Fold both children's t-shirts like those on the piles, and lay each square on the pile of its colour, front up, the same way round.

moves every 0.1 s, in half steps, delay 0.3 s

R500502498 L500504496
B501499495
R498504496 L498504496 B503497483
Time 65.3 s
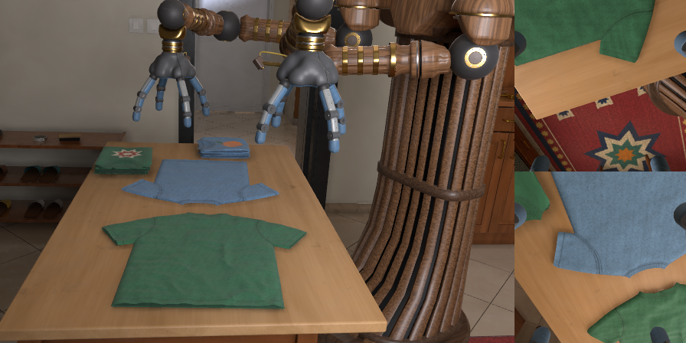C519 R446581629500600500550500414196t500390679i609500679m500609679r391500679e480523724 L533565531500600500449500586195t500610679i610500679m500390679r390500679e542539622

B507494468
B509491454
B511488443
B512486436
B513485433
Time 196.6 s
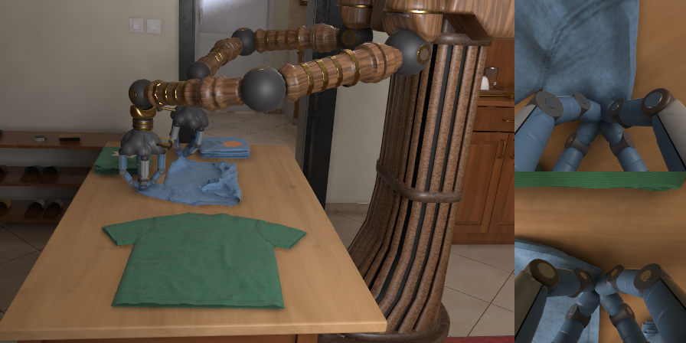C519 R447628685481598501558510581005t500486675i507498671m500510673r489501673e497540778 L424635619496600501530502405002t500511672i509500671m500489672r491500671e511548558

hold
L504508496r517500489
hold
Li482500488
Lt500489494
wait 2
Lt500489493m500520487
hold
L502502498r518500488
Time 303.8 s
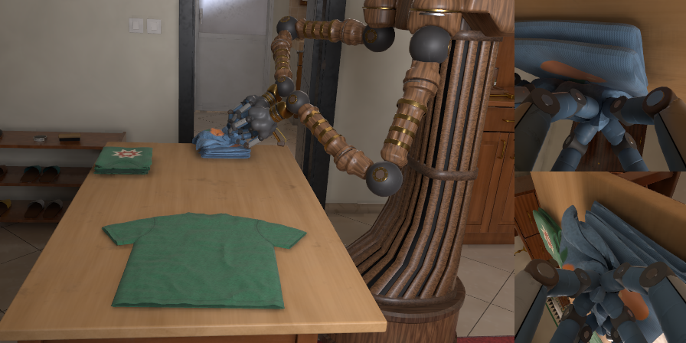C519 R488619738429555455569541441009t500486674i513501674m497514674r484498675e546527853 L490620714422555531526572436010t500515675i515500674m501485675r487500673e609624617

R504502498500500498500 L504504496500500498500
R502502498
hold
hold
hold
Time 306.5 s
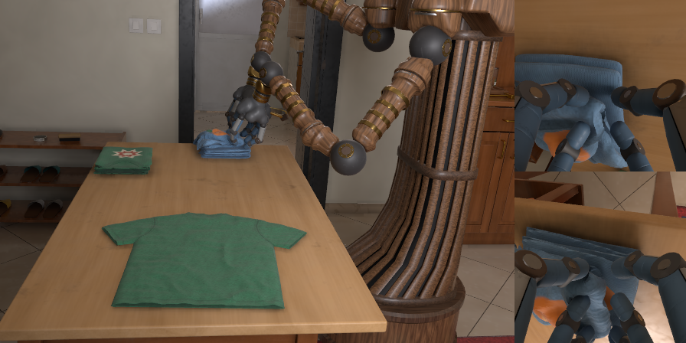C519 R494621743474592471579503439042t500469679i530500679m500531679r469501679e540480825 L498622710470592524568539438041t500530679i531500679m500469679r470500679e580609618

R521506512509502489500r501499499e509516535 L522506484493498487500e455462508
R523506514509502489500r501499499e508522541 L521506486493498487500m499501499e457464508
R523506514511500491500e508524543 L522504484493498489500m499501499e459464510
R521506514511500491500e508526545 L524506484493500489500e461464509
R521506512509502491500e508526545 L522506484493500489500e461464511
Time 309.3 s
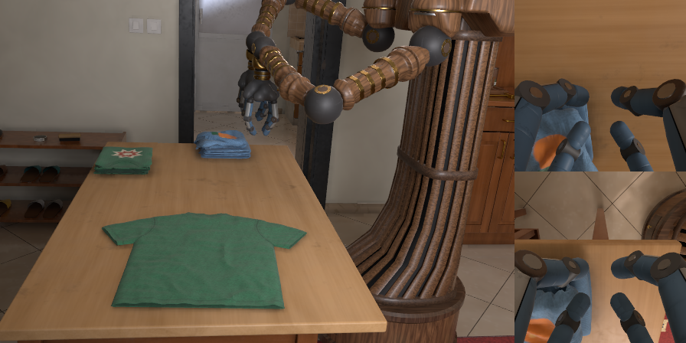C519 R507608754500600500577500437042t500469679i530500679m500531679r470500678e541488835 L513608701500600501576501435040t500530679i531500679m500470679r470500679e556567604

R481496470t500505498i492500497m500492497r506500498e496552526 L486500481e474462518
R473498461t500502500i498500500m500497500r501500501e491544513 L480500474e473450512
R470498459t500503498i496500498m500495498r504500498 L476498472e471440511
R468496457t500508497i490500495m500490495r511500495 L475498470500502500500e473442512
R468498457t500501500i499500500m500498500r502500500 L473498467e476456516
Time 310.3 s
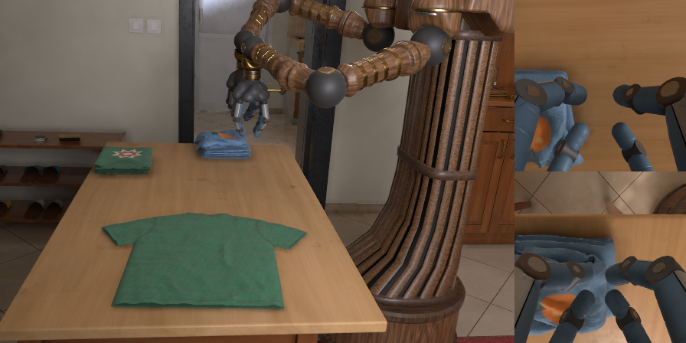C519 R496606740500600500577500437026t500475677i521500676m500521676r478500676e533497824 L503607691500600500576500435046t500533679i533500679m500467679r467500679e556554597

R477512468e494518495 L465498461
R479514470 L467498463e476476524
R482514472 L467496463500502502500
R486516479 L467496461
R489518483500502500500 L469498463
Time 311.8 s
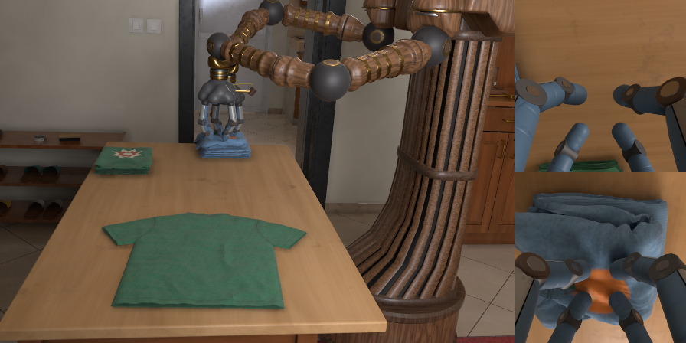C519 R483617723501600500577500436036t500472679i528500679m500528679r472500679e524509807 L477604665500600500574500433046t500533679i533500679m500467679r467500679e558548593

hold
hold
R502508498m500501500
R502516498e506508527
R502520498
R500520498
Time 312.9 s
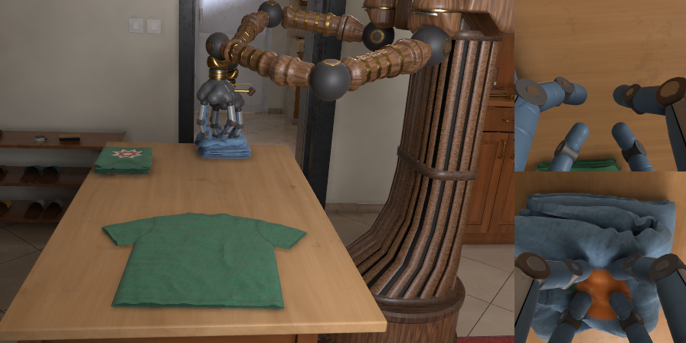C519 R483622723500600500577500436036t500472679i528500679m500528679r472500679e523512806 L477604665500600500574500433046t500533679i533500679m500467679r467500679e558548593

hold
Ri501500500r499500500
hold
R502504498
hold
R502504498
hold
Rt500495501i506500501m500505500r494500500
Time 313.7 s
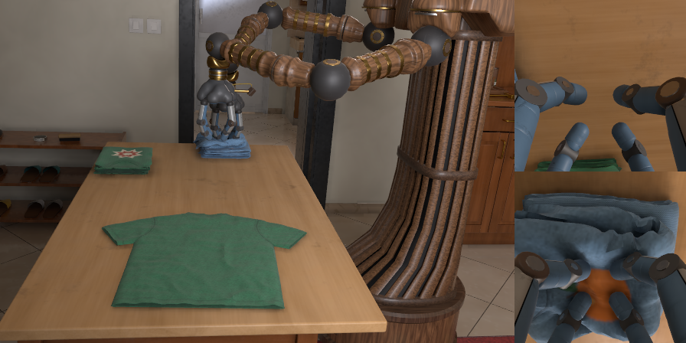C519 R483623723500600500577500436037t500472679i528500679m500528679r472500679e523513806 L477604665500600500574500433046t500533679i533500679m500467679r467500679e558548593

R500504498t500494501
Rt500494500i506500500m500506500r493500500
R502504498i505500500
R502504498t500493500i508500500m500508500r492500501
R502504498i508500501r492500501
Rt500491500i511500501m500511500r489500501
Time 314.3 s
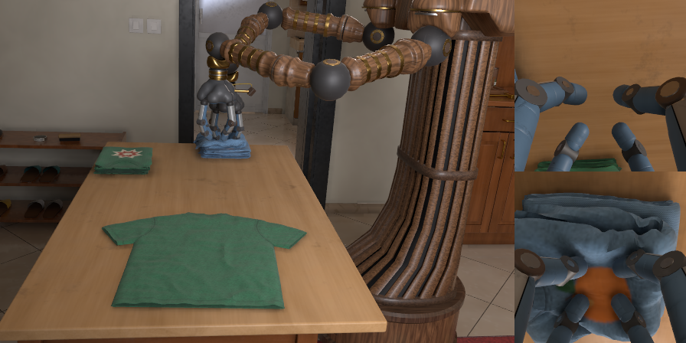C519 R483624723500600500577500436046t500467679i532500678m500532678r467500678e523513806 L477604665500600500574500433046t500533679i533500679m500467679r467500679e558548593

R502504496t500492500i510500501m500510501r490500501
Rt500490500i512500501m500512501r488500501
Rt500492500i511500501m499510501r490500501
Rt500490500i513500500m499512500r488500500
R502504500t500492500i512500500r489500500
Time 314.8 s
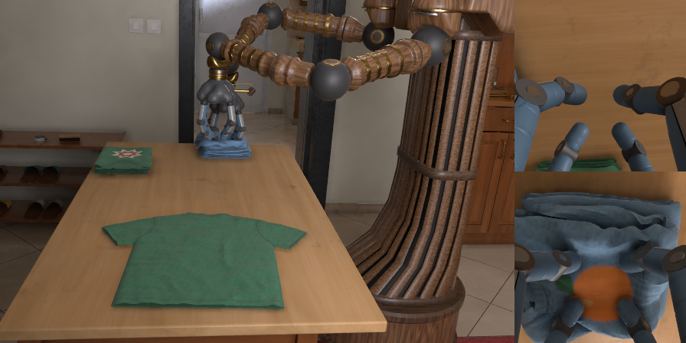C519 R483624723500600500577500436066t500457678i542500678m500543678r457500678e523513806 L477604665500600500574500433046t500533679i533500679m500467679r467500679e558548593

Rt500490500i515500500m500512500r487500500
R502504498
R502504498t500491500i515500500m500511500r488500500
Rt500495500i507500500m500505500r495500500
Rt500508499i489500499m500488498r512500498
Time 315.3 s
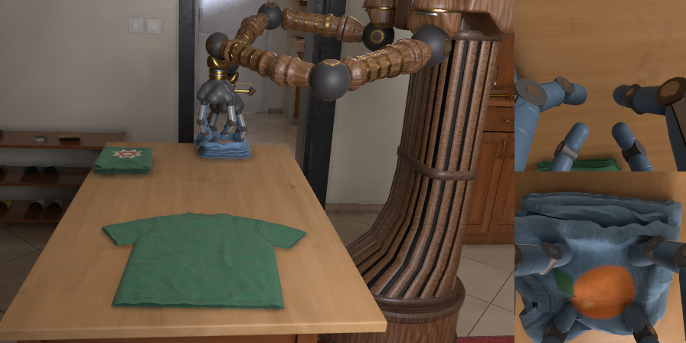C519 R483624723500600500577500436092t500444678i554500678m499556678r444500678e523514806 L477604665500600500574500433046t500533679i533500679m500467679r467500679e558548593

R502504498t500519496i474500495m500473494r527500494
Rt500526493i465500489m500465489r536500489
R502504498t500519495i475500492m500475492r525500492
Rt500508500i491500499m500491499r509500499
R502504498t500500503i504500505m500504505r496500505
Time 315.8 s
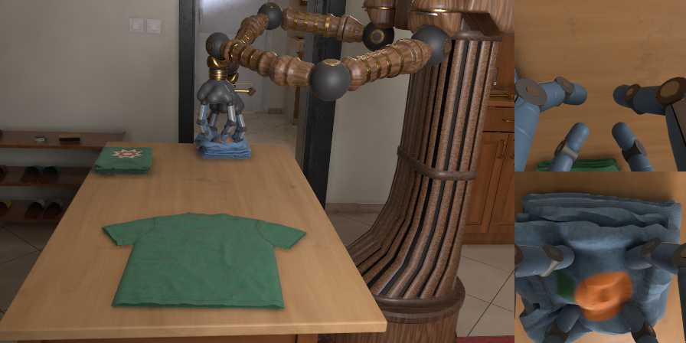C519 R483624723500600500577500436070t500453676i542500675m500543674r457500675e523514806 L477604665500600500574500433046t500533679i533500679m500467679r467500679e558548593

Rt500497504i507500506m500508506r493500506
R502504498t500497503i507500505m500507505r494500505
R502504498i505500503r495500503
R502506498t500498502i504500503m500504503
Ri503500502r496500502
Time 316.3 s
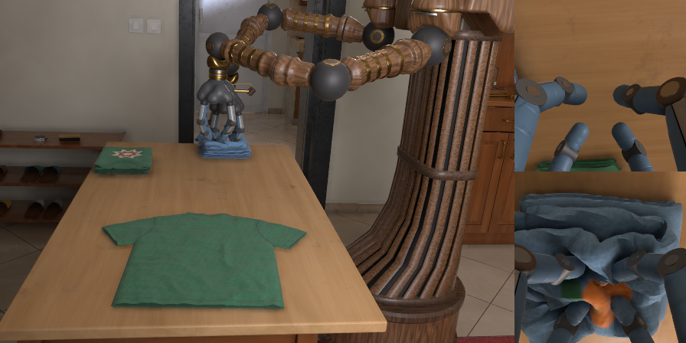C519 R483625723500600500577500436047t500464675i530500674m500531673r469500674e523514806 L477604665500600500574500433046t500533679i533500679m500467679r467500679e558548593

R500504498i503500501m500503502
R500504498i502500501
R502504498
Ri502500501m500503501r498500501
R502504498
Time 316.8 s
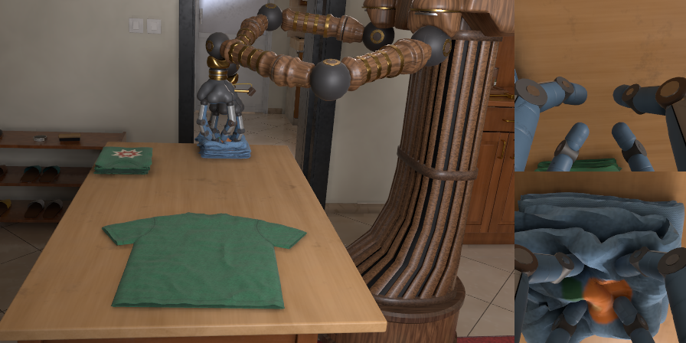C519 R483626723500600500577500436054t500462678i535500677m500535677r464500677e523515806 L477604665500600500574500433046t500533679i533500679m500467679r467500679e558548593

Ri502500501
hold
Rt500498501
R502504498
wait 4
R500502498t500497501i504500501m500504502r496500501
R500496498t500490501i511500501m500512502r489500501
R502490498t500482501i520500501m500520501r481500501
R502488498t500482500i520500500m500521500r480500500
R502490498t500485500i517500500m500517500r483500500
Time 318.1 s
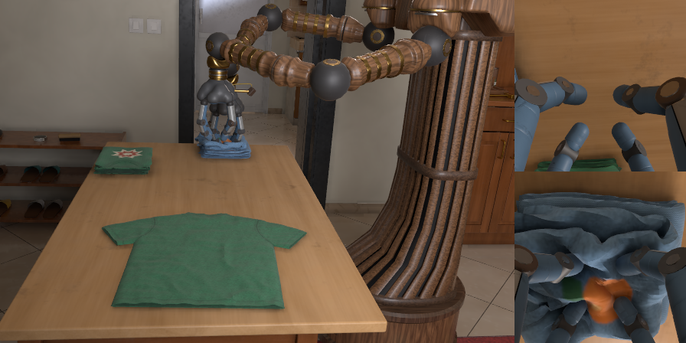C519 R483626723500600500577500436056t500461678i537500678m500537678r463500678e523515806 L477604665500600500574500433046t500533679i533500679m500467679r467500679e558548593

R502494498t500490500i513500500m500513500r488500500
R502496498t500493500i509500500r496500500
Rm501506500r501500500
R502502498t500494500i508499500m501508500r498500501
R502504498r498500500
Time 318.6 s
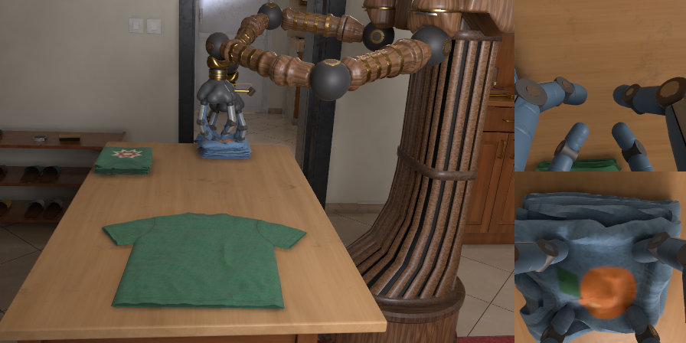C519 R483623723500600500577500436101t500439679i559500679m500560678r440500678e523514806 L477604665500600500574500433046t500533679i533500679m500467679r467500679e558548593

R502506498t500494500i510499500m500509500r494500500
Rm500507500
R500504498i506500500r495500500
Rt500499500i502500500m500502500r501500500
Rt500506500i491500500m500491500r509500499
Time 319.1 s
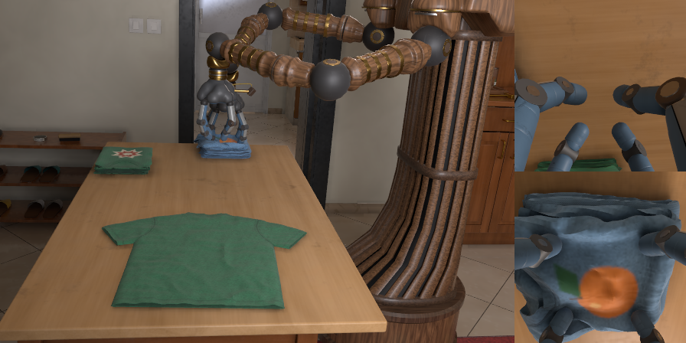C519 R483623723500600500577500436118t500432679i569500678m500569678r437500679e523514806 L477604665500600500574500433046t500533679i533500679m500467679r467500679e558548593

Rt500512498i482500498m500481498r518500497
Rt500517498i476500497m500476497r523500496
Ri484500498m500483498r516500498
Rt500508500m500492500r507500500
Rt500505501i496500501m500496501r503500501
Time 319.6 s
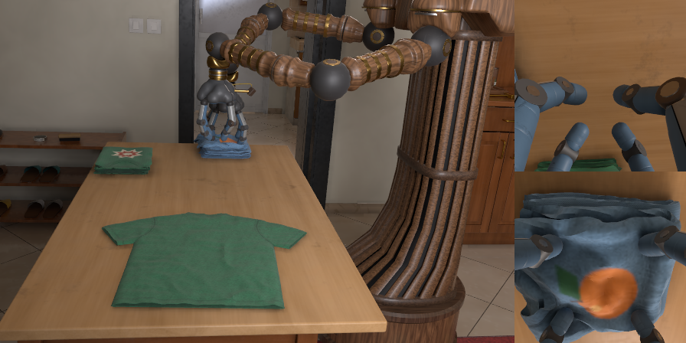C519 R483624723500600500577500436109t500436678i564500678m500564678r442500678e523514806 L477604665500600500574500433046t500533679i533500679m500467679r467500679e558548593

Ri499500501m500499501r501500501
Rm500500501r500500501
Ri501500501r500500501
Rm500501501r499500501
Ri501500501m500501501
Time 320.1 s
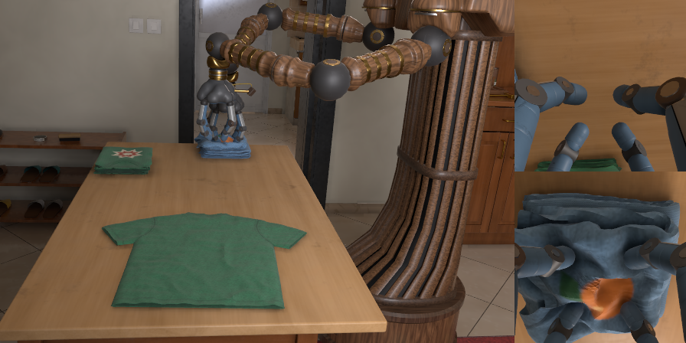C519 R483624723500600500577500436078t500451678i548500677m500548677r458500677e523514806 L477604665500600500574500433046t500533679i533500679m500467679r467500679e558548593

Rt500500501i501500501m500502501r499500501
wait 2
R502496498
R502494498500500502500
R502494498t500496500i505500500m500505500r494500501
R502494498t500499500i502500500m500501500r495500500
R502496498t500493500i507500500m500507500r488500500
R502498498500498500500t500498500i502500500m500502500r494500500
Rt500493500i507500500m500507500r490500500
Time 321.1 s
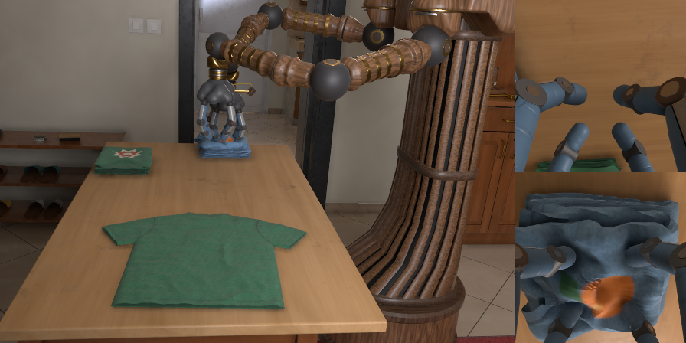C519 R483622723499600500577500436081t500450679i550500679m500551679r455500678e523513807 L477604665500600500574500433046t500533679i533500679m500467679r467500679e558548593

Rt500490500i510500500m500510500r488500500
Rt500485500i515500500m500515500r484500500
Rt500488500i513500500m500513500r487500500
hold
Rt500497500
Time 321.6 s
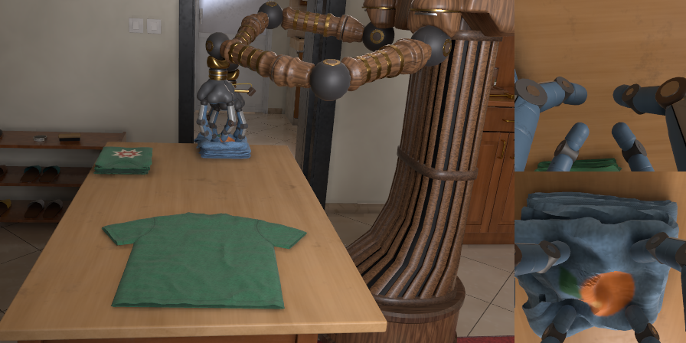C519 R483622723499600500577500437099t500441679i559500679m500559679r441500679e523513807 L477604665500600500574500433046t500533679i533500679m500467679r467500679e558548593

hold
Rt500498500i503500500m500503500r498500500
Rt500497500i504500500m500503500r497500500
Ri505501500
hold
Rt500498500i505500500m499503500r497500500
Rt500496500i506500500m499505500r496500500
Rt500497500
Ri504500500
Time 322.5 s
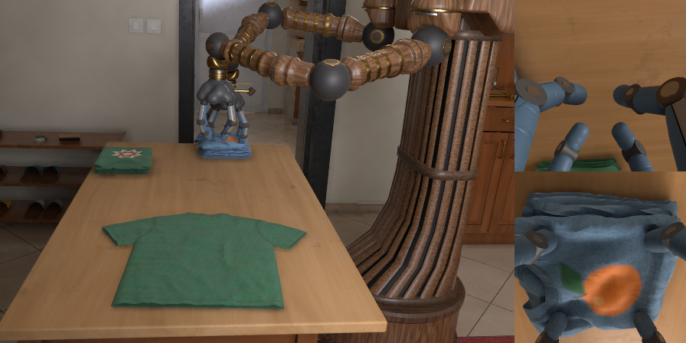C519 R483622723500600500577500437127t500426679i575501679m500573679r427500679e523513807 L477604665500600500574500433046t500533679i533500679m500467679r467500679e558548593

Rt500498500i505500500m500503500r497500500
R504502498t500496500i506499500m500504500r496500500
Ri506499500
hold
Rt500498500i504500500m500503500r496500500
Rt500496500i506500500m500504500r493500500
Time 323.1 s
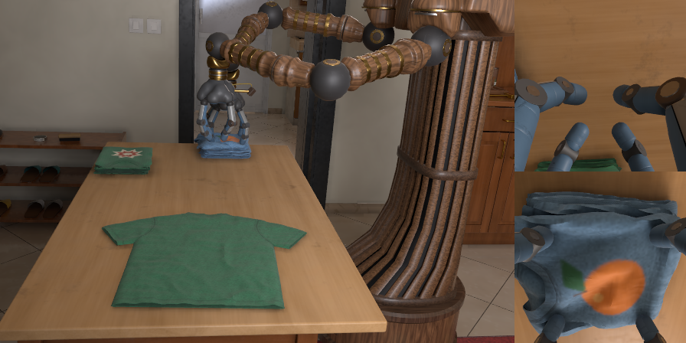C519 R483622723500600500577500437139t500421679i582500679m500579679r422500679e523513807 L477604665500600500574500433046t500533679i533500679m500467679r467500679e558548593

hold
Rr494499500
Rt500498500i504500499m500502500
Rt500497500i506500499m500504500r496500500
Rt500497500r498500500
Rr499500500
Ri502501500
hold
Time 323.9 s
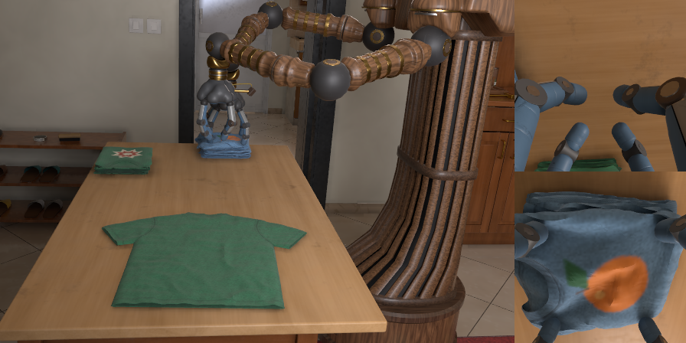C519 R483622723500600500577500437152t500414679i589500679m500585679r413500679e523513807 L477604665500600500574500433046t500533679i533500679m500467679r467500679e558548593

Ri500501500
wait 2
Ri499500500
R502500498t500498500i501500500m500502500r498500500
R502494498502502498500
R502488498t500498500i503499500m500502500
R502486498500500500500
R502484500r498500500
R500482498i501500500r499500500
R500480498i499500500e509490529
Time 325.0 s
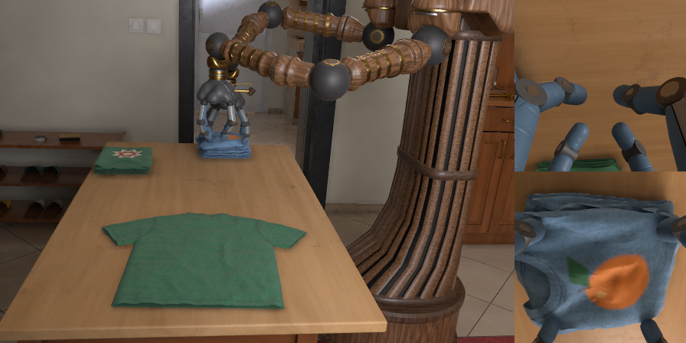C519 R483620723500600501577500436158t500411679i589500679m500588679r412500679e523512807 L477604665500600500574500433046t500533679i533500679m500467679r467500679e558548593

R500478498
R500476500
R500474502
R498470502
R496466502e513486535
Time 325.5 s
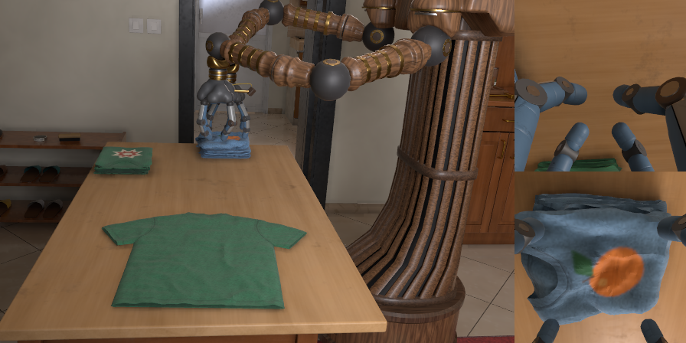C519 R483615724500600500577500436159t500411679i590500679m500589679r411500679e524509807 L477604665500600500574500433046t500533679i533500679m500467679r467500679e558548593

R496464504e513482533
R495462506e513484533
R493458505e515486537
R493456505e515486537
R495466506
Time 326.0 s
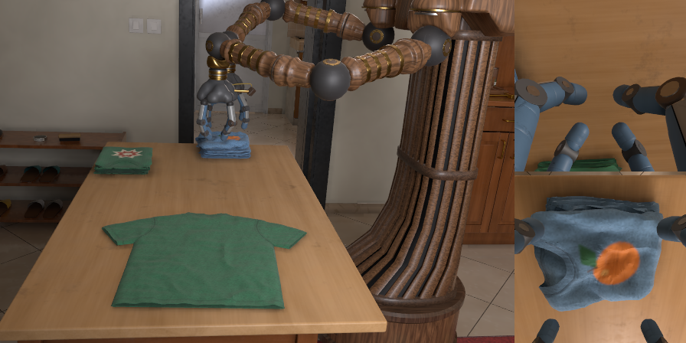C519 R482606725500600500577500436159t500411679i590500679m500589679r411500679e526504809 L477604665500600500574500433046t500533679i533500679m500467679r467500679e558548593

hold
hold
R500502496
hold
R500500502500502500500
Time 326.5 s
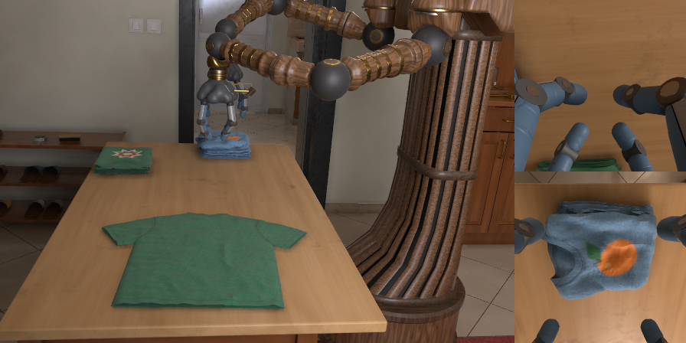C519 R480597727500600500577500436159t500411679i590500679m500589679r411500679e527499811 L477604665500600500574500433046t500533679i533500679m500467679r467500679e558548593

R497500512500504500500
R492498521500506500500
R487498529500508500500
R485498533500510500500e516502548
R485498533500510500500
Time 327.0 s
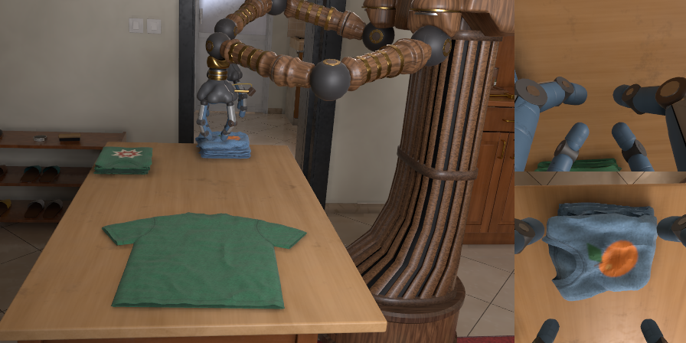C519 R479597728500600500576500435159t500411679i590500679m500589679r411500679e527499811 L477604664500600500574500433046t500533679i533500679m500467679r467500679e558548593

R485496531502508500500
R485498533502508500500
R487498529500508500500
R490498525500508500500
R493500515e513506535
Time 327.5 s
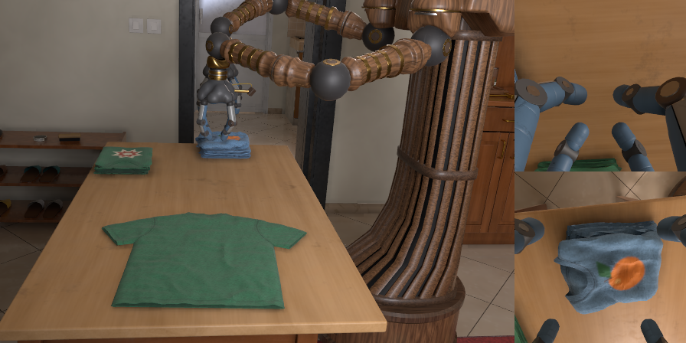C519 R475596737500600500570500429159t500411679i590500679m500589679r411500679e529498817 L477604665500600500574500433046t500533679i533500679m500467679r467500679e558548593

R498500504e510506527
R502500498e510504525
Re510508527
hold
R502502498500502500500 B500501500
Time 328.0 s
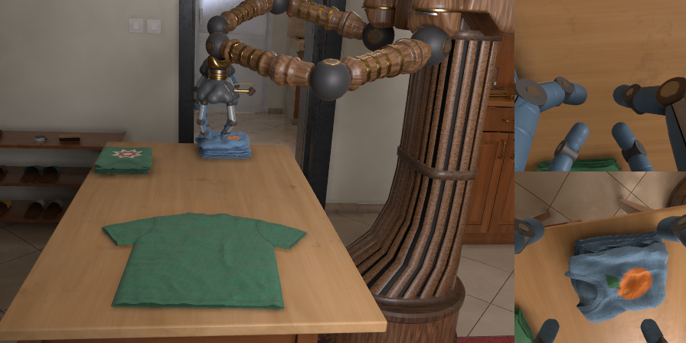C519 R472595743500600500566500425159t500411679i590500679m500589679r411500679e531498820 L477604665500600500574500433046t500533679i533500679m500467679r467500679e558548593

B501505500
B502511500
B504518500
B505524500
B506529500
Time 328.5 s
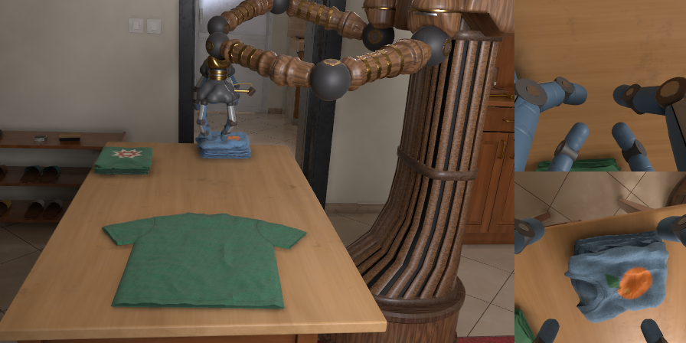C519 R472595743500600500566500425159t500411679i590500679m500589679r411500679e531498819 L477604664500600499574500433046t500533679i533500679m500467679r467500679e558548592

B507534500
B508538499
B509543499
B510548500
B511552500
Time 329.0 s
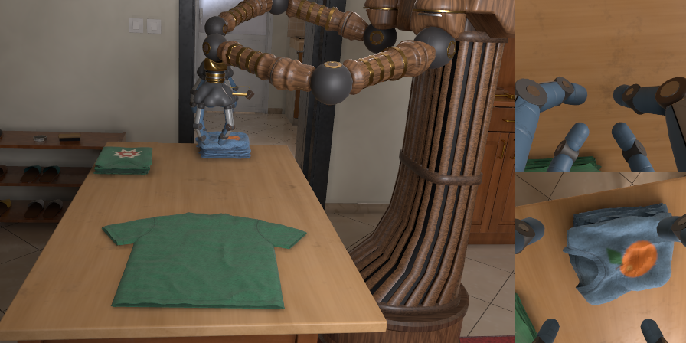C519 R470595728500600500566500425159t500411679i590500679m500589679r411500679e529498805 L475604649500600500574500433046t500533679i533500679m500467679r467500679e556548578

B511556499
B512559499
B513562500
B513571502
B514574500
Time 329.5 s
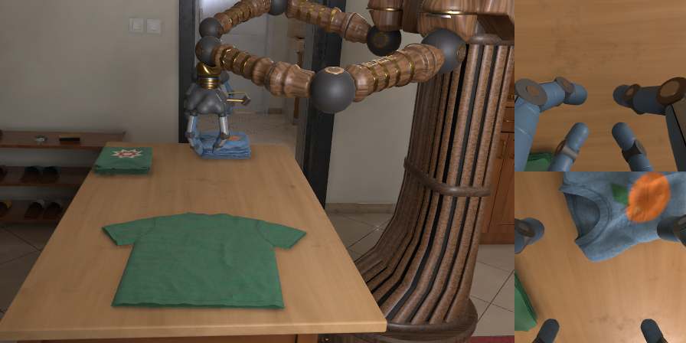C519 R468595704500600500566500425159t500411679i590500679m500589679r411500679e527498777 L473604625500600500574500432046t500533679i533500679m500467679r467500679e553548550

B514569499
B514567498
B514567499
B515568499
B515569500
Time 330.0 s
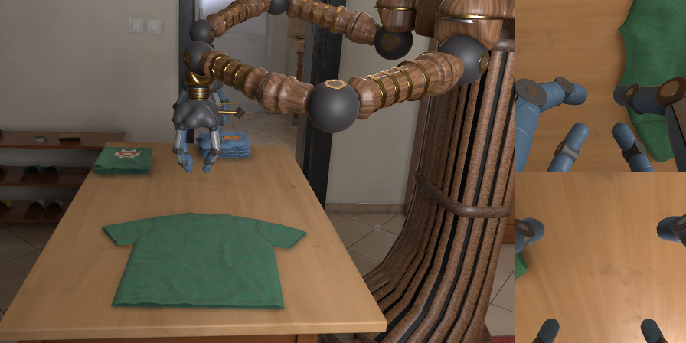C519 R464595662500600501566500425159t500411679i590500679m500589679r411500679e525499744 L469604583500600500574500432046t500533679i534500679m500467679r467500679e547547516

B514569500
R502500498 B513568500
B513566499
B513564499
B513561500
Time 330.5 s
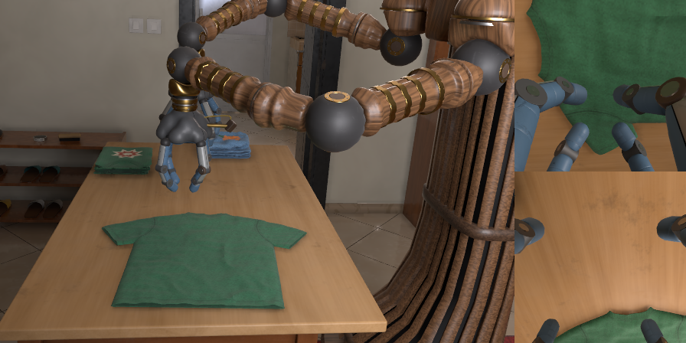C519 R460595624501600500565500424159t500411679i590500679m500589679r411500679e521499705 L464604545500600500573500432046t500533679i534500679m500467679r467500679e542547477

B512558500
B511554499
B511551499
B510546500
B508542500
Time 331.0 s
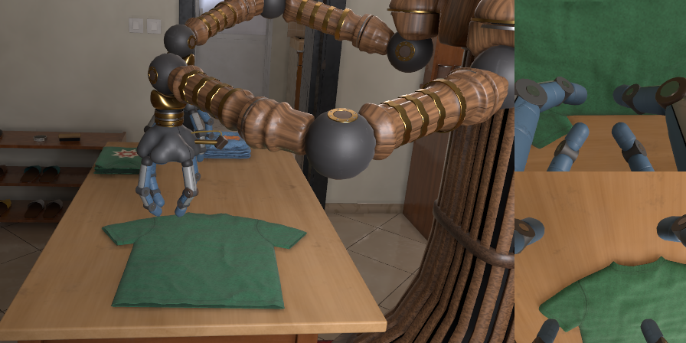C519 R456595588501600500565500424159t500411679i590500679m500589679r411500679e517499669 L461604510500600500573500432046t500533679i534500679m500467679r467500679e538547441

B507537500
B507532500
B506526500
B504520500
B503515500
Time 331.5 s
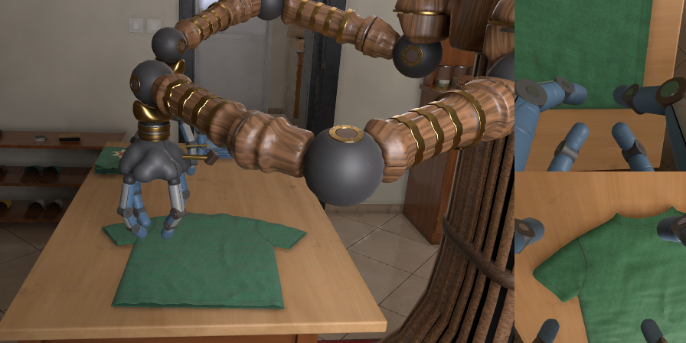C519 R454595563501600500565500424159t500411679i590500679m500589679r411500679e515499644 L458604485500600500573500432046t500533679i534500679m500467679r467500679e536547416

B502509500
hold
hold
hold
R494502499500504500500t500505500i494500500m500494500r505500500 L500502500
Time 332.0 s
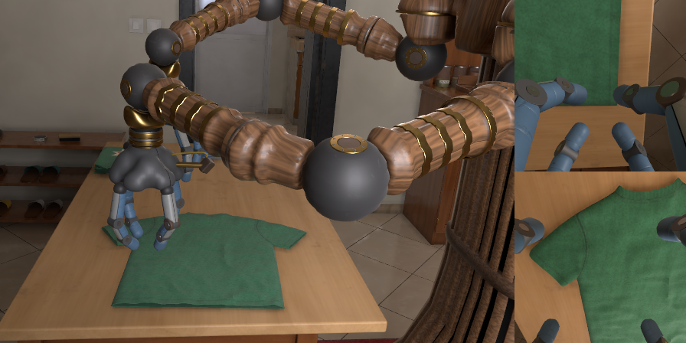C519 R452595553501600500565500424159t500411679i590500679m500589679r411500679e513499634 L457604474500600500573500432046t500533679i534500679m500467679r467500679e534547406

R484504497500506500500t500511500i489500500m500489500r510500500 L496504498
R480506496500508500500t500511500i488500500m500488500r511500500 L496504498
R478506498500510500500t500508500i488500500m500488500r511500500 L496504498
R478504498500510502500t500504500i488500500m500488500r512500500 L496504498
R478506498500512502500t500504500i488500500m500488500r512500500 L494504499
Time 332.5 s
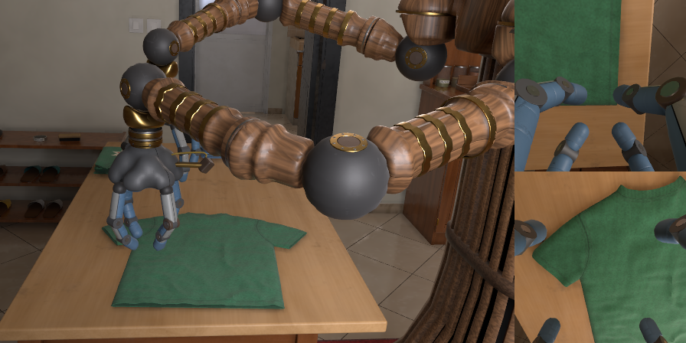C519 R451595553501600500563500423148t500416679i585500679m500584679r415500679e513500633 L456604475500600500573500432046t500533679i534500679m500467679r467500679e534547406

R478508498500512500500t500505500i488500500m500488500r512500500e488506475 L494506499
R474510498500512500500t500507500i488500500m500488500r512500500 L494506497
R474510496500514502500t500510500i488500500m500488500r512500500 L494508497
R476510496500514502500t500512500i488500500m500488500r512500500 L494508499
R476510498500514502500t500512500i488500500m500488500r512500500 L496508500
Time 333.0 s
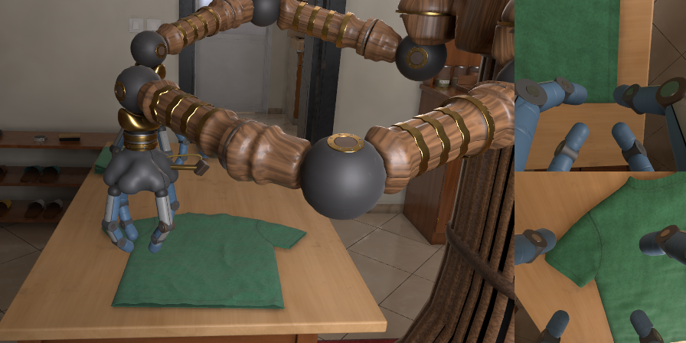C519 R444597552501600500555499416120t500426679i567500679m500566679r433500679e510502629 L454605474500600500573500432046t500533679i534500679m500467679r467500679e534548407

R476512498502514500500t500512500i488500500m500488500r513500500 L496508498
R476514498502516500500t500512500i488500500m500488500r513500500 L494508497
R478516498500516502500t500513500i488500500m500488500r513500500 L492510497
R478516498500516502500t500513500i488500500m500489500r512500500e490510473 L494512499
R480516496500516502500t500513500i495500500m500495500r506500500 L496512500
